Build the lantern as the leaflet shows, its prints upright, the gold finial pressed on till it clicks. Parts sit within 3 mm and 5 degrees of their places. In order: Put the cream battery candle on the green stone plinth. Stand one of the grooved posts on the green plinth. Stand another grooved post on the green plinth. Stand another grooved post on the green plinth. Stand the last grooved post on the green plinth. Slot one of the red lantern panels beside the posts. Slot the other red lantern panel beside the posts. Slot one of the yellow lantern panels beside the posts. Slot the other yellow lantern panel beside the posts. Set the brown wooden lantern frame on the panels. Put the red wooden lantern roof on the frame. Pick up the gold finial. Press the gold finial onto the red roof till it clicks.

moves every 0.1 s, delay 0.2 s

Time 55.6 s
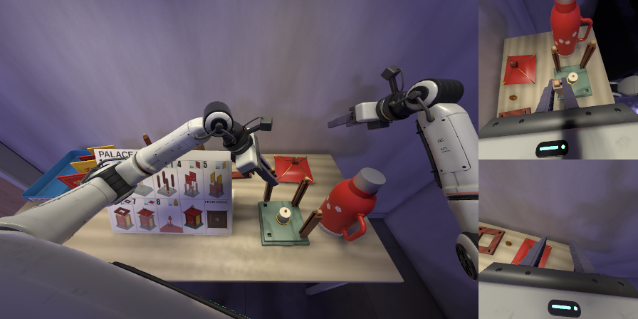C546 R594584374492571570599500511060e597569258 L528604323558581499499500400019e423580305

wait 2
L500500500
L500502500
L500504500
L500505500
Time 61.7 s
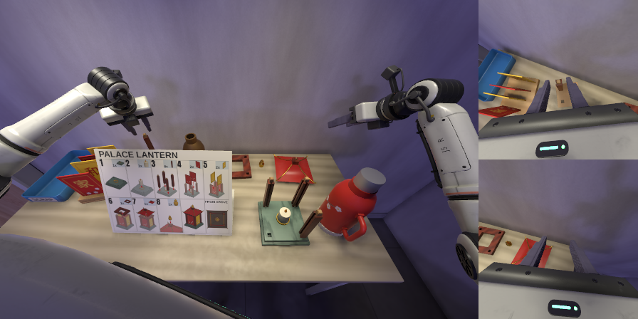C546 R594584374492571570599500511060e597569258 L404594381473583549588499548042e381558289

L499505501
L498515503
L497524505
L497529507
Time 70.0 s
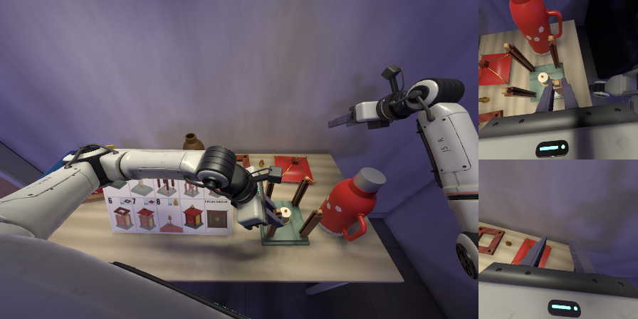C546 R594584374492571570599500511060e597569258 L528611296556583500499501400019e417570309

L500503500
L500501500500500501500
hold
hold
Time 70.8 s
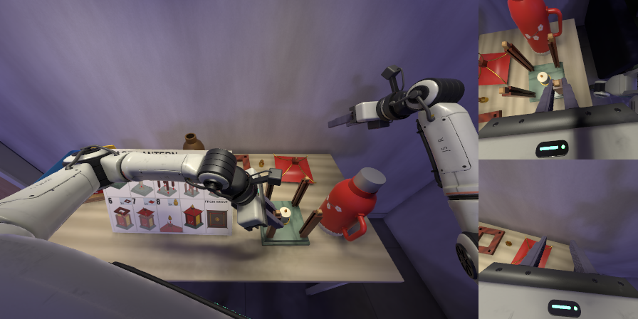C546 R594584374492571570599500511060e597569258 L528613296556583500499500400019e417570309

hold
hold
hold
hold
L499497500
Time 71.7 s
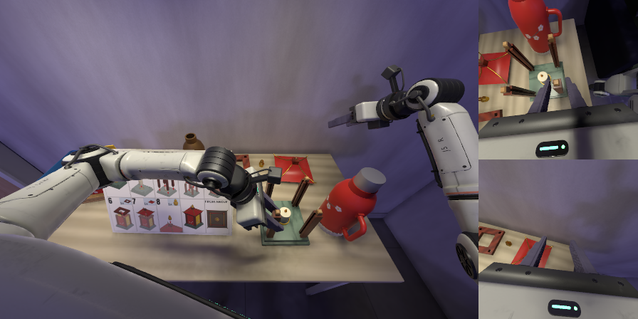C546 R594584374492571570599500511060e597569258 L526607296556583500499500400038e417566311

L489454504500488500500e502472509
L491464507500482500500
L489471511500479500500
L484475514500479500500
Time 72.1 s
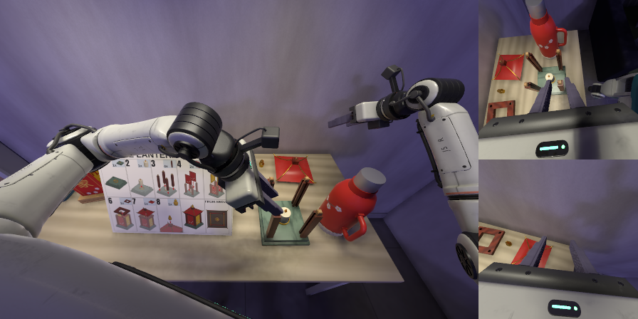C546 R594584374492571570599500511060e597569258 L522588297556583506509501400034e417558314

L479479516500479500500
L475483518500479500500
L470487521500479500500
L466490524499479501500
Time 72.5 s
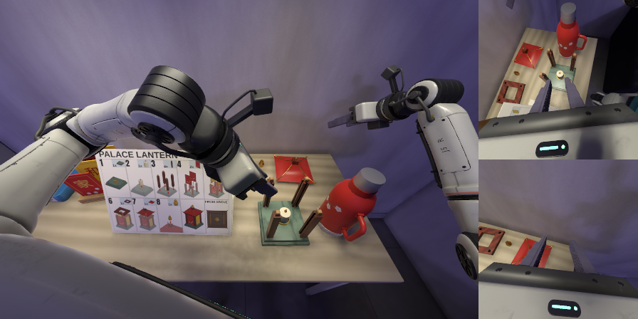C546 R594584374492571570599500511060e597569258 L515577302551583523540501408034e417550315

L462493527500479501500
L459497528500479500500
L457500528500479500500
L456501527500478500500
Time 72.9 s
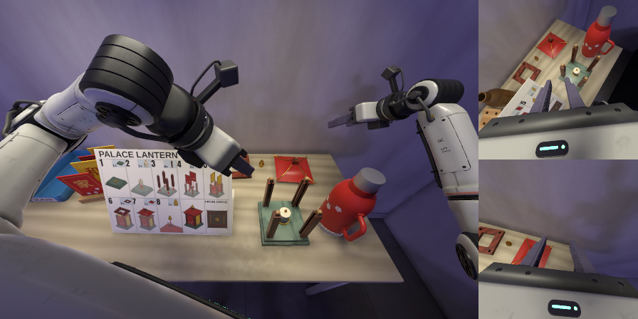C546 R594584374492571570599500511060e597569258 L500572313541583538567500426034e408545313

L457501526500478500500
L457501526500479501500
L457502525500479501500e476494482
L456502523501479500500e480494481
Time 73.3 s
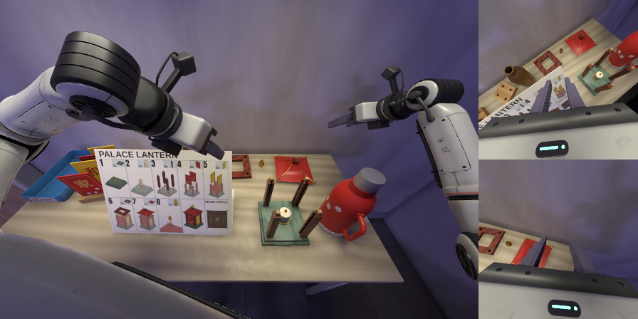C546 R594584374492571570599500511060e597569258 L479572327525583550589499455034e392545303

L456501522501479500500
L455502521500479501500
L455501520500479501500
L455501519500479500500
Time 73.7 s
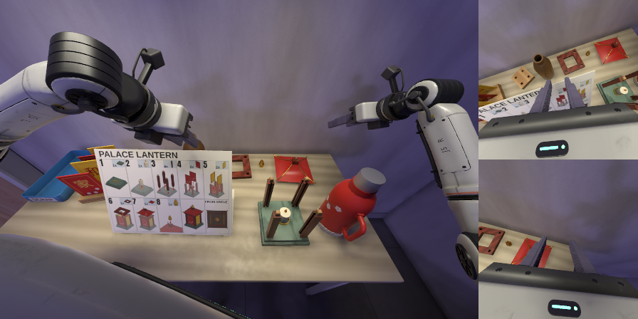C546 R594584374492571570599500511060e597569258 L462573336511583555598499482034e385543297

L454501518501479500500
L454502517501479501500
L454502516500479501500
L454501515500478500500
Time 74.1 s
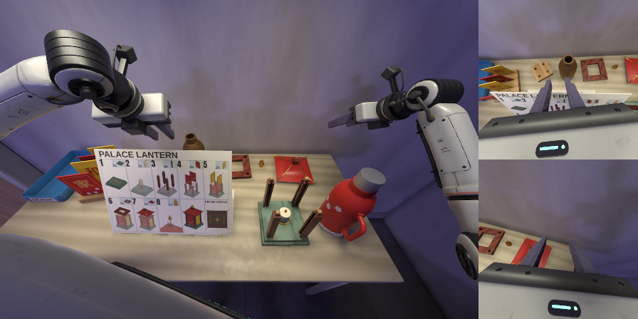C546 R594584374492571570599500511060e597569258 L442573345493583556599500514034e379542290

L454501513500479500500
L453501512501479501500
L453501511501479501500
L453502511500479501500
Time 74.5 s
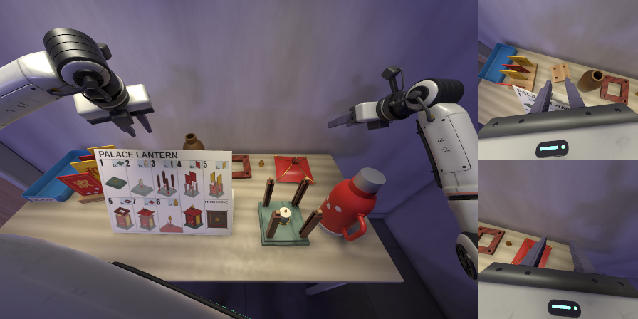C546 R594584374492571570599500511060e597569258 L420574353473583549588500548034e375541285

L453502510500479500500
L452502509500479500500
L452502508501479501500
L454503508501479501500
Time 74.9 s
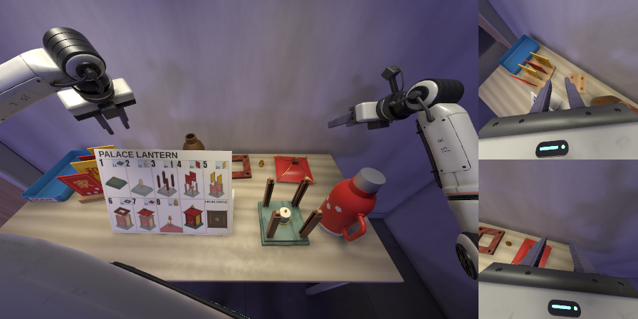C546 R594584374492571570599500511060e597569258 L401575357460583539570500571034e374541283

L457506507500479501500
L459509506500479501500e504501507
L463513505501479501500e505500508
L467515504501479501500e507503510
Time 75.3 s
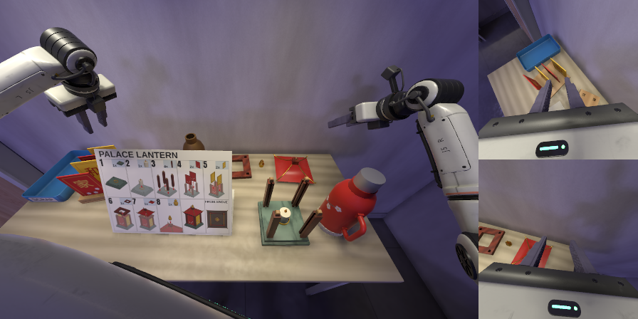C546 R594584374492571570599500511060e597569258 L381577361449583524544500590034e375542285

L473519503500480500500
L477523503500480500500
L481529502501479501500
L485534501501480501500
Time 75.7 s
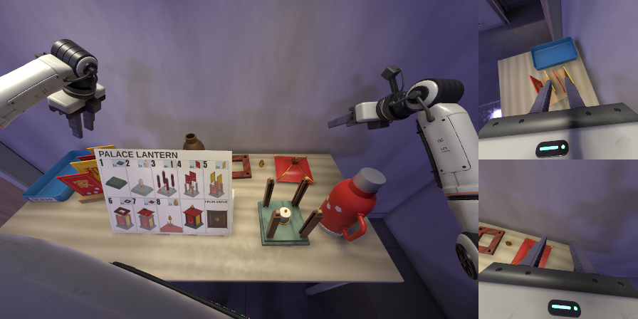C546 R594584374492571570599500511060e597569258 L366583363444583507513501599034e378543289

L490537501500486501500
L494536500500492501500
L497522500501496500500
hold
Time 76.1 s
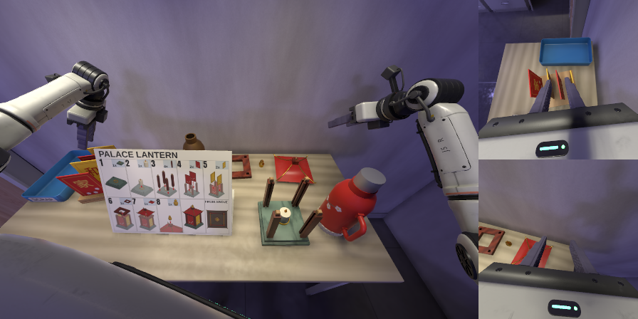C546 R594584374492571570599500511060e597569258 L359598363444582491484501599034e384548296

hold
hold
L497511500
L495520500
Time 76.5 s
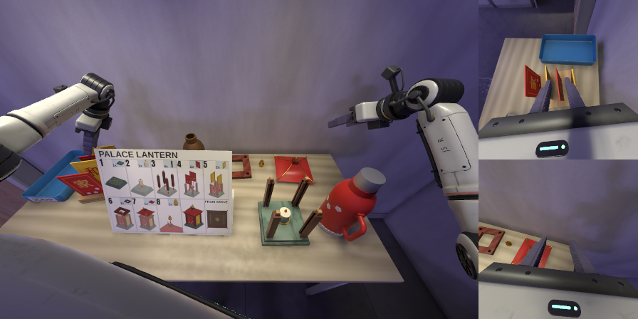C546 R594584374492571570599500511060e597569258 L358603363444582489481500598034e385550296

L494522501
L495519501
L496516501
L496513501
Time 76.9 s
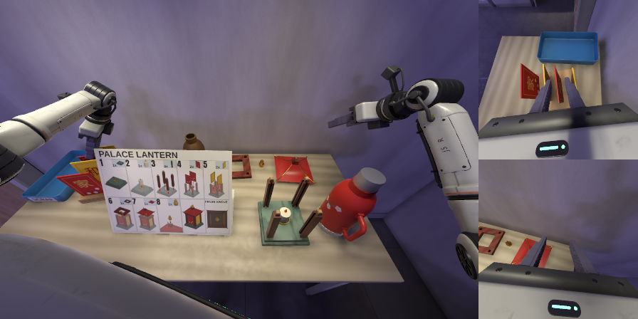C546 R594584374492571570599500511060e597569258 L356610364444582489481500598034e386552296

hold
L500502500
hold
L500500500500500500466
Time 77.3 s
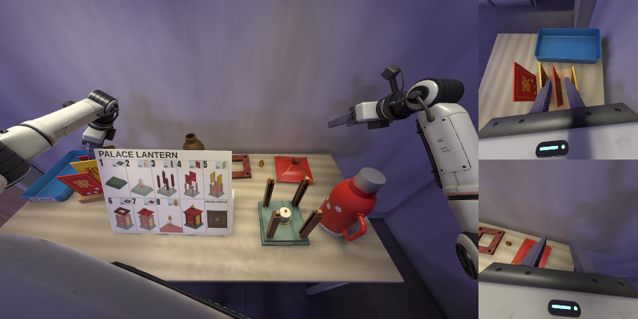C546 R594584374492571570599500511060e597569258 L355616364444582489481500598034e386553296

hold
hold
hold
hold
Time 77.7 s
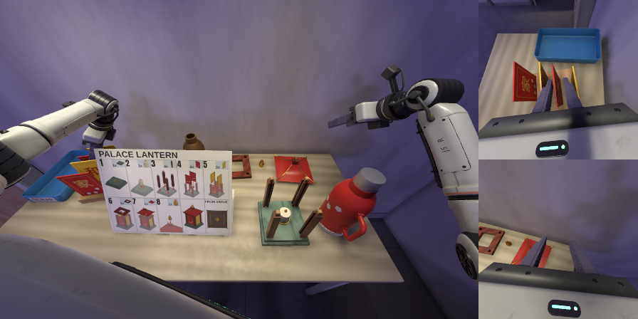C546 R594584374492571570599500511060e597569258 L355616364444582489481500598017e386553296

hold
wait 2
L500485500
L501470500500502500500
L503457501500508500500
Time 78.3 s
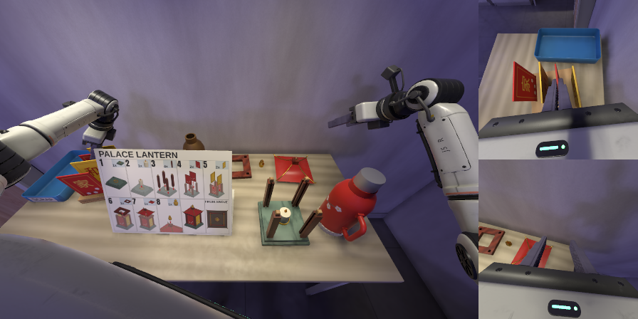C546 R594584374492571570599500511060e597569258 L355615364444582489481500598003e386553296

L505450502500514500500
L510449502500518500500
L516451502500520500500
L523454503499520500500
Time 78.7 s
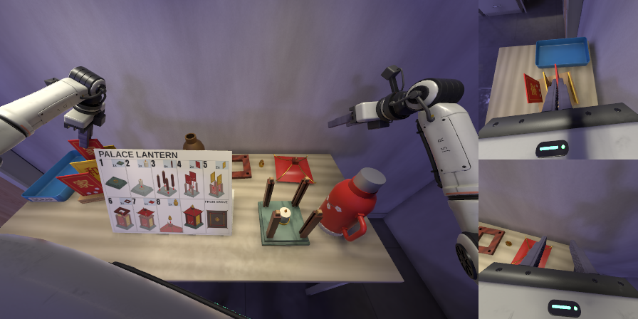C546 R594584374492571570599500511060e597569258 L357596364443582498496500600003e382548293

L529458503499520500500
L536463503500520500500
L542467502500520500500
L548472502500520500500
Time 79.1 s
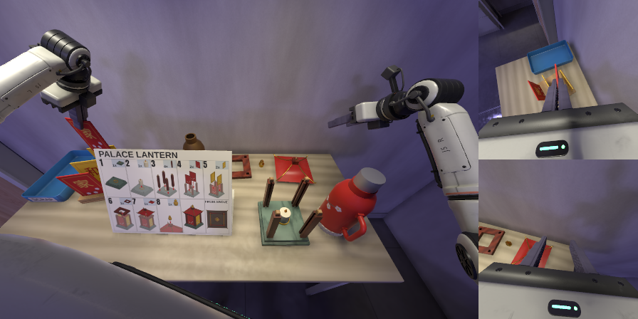C546 R594584374492571570599500511060e597569258 L368576365445582516528500596003e378542288

L553475502500520500500
Re500500500 L556478502499520500500e508491511
Re500500500 L557480502499519499500e509484512
L558480501500519499500e511483512
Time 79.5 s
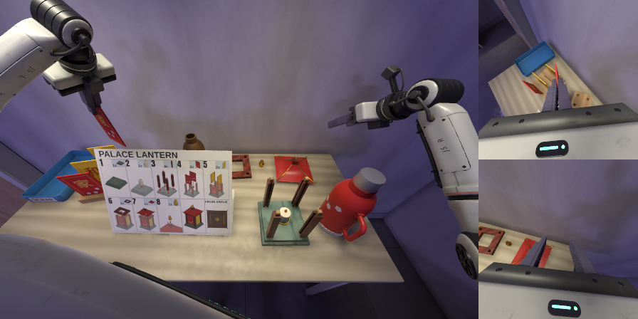C546 R594584374492571570599500511060e597569258 L393562366453582534559500581003e380539291

L559481500500520499500e513486514
L558481498500520500500e516484515
L558480497500519500500e517484515
L558480495500520499500e517481513
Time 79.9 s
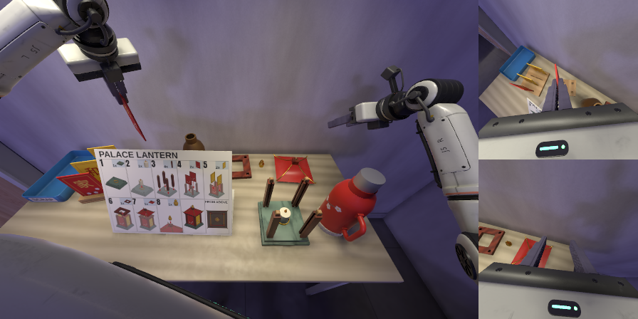C546 R594584374492571570599500511060e597569258 L415555365464582545578500563003e384534296

L558480492499520499500e514474508
L557479488500520499500e514468504
L557479486500521500500e514466501
L556480484500521500500e516469501
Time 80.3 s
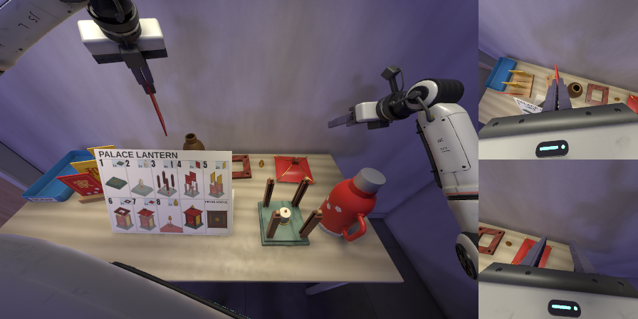C546 R594584374492571570599500511060e597569258 L444545361481582554594500533003e393521301

L555480481500520499500e518477504
L554479478500520499500
L553479475500521500500
L552479473499521500500
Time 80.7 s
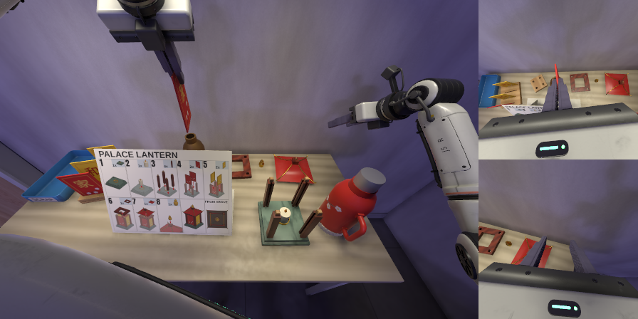C546 R594584374492571570599500511060e597569258 L465537354496582557600500506003e399512302

L551479471499520499500
L549480469500520499500
L548481467500520500500e524483501
L548480465500520500500
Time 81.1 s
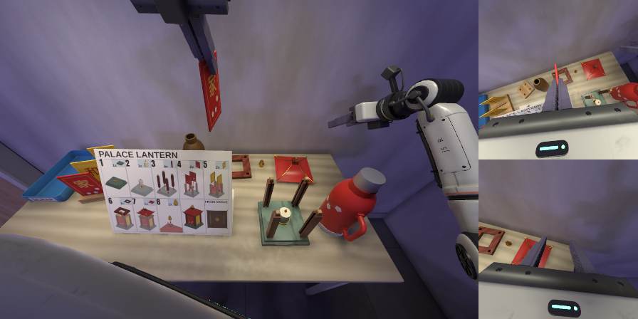C546 R594584374492571570599500511060e597569258 L488528341514582555597500475003e409505305

L547480463500519499500
L546481463500519499500
L545483464500520500500
L543487465500521500500
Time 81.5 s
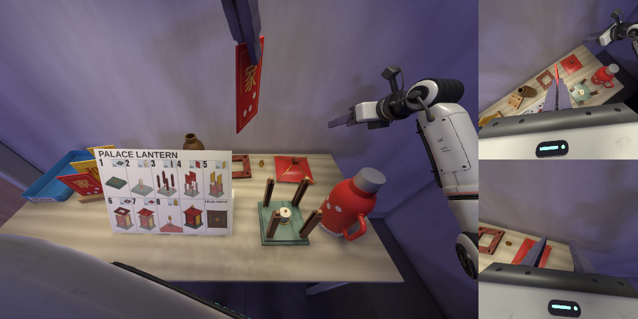C546 R594584374492571570599500511060e597569258 L509519325530582549585500448003e421498305

L541492467500521499500
L536501470500520499500
L532509473500520499500
L527518477500521499500
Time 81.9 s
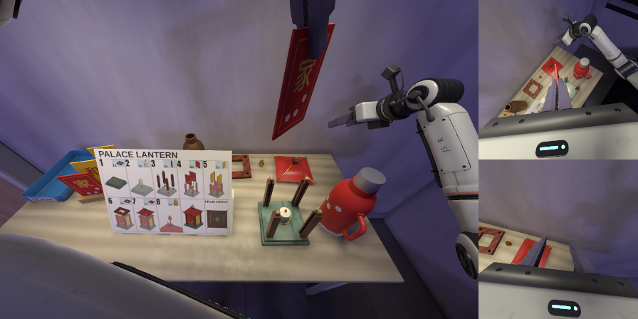C546 R594584374492571570599500511060e597569259 L527514309543582537565500424003e434494305

L521526481499521500500
L516535485499520500500
L512543489500520500500
L507550492500521500500
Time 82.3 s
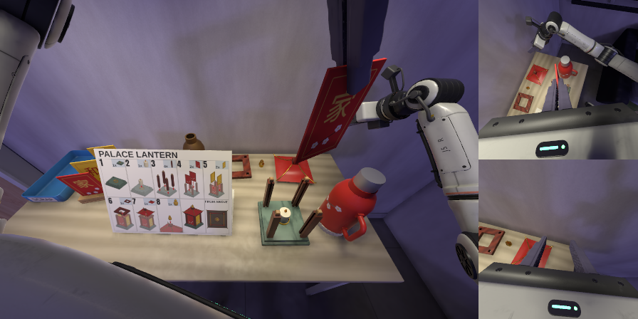C546 R594584374492571570599500511060e597569258 L538523299552582522538500408003e440499309

L503555494499520500500e488541515
L501558496500516500500e488538511
L500557497500512500500
L500549498500508500500
